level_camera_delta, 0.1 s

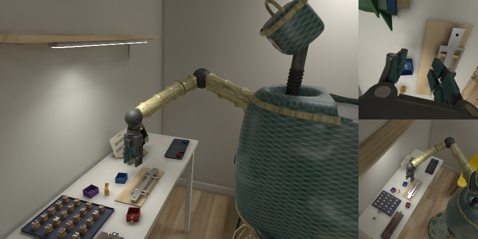R -216 626 1084, -3 100 -6, 89 0 -45, 58. Base. Camera 722, 1 34 94, 100 -3 0

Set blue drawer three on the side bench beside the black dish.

R466507477504476499501 B500500500
